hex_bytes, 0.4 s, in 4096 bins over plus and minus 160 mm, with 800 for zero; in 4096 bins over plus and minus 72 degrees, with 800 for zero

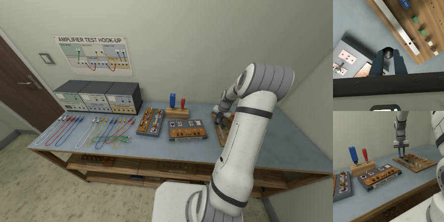R 370 609 534, 1 100 -1, 77 -1 -63, 19. Base. Camera 717, 0 68 73, 100 0 0

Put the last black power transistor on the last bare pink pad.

6A23888557FB7FFB20E97800800800
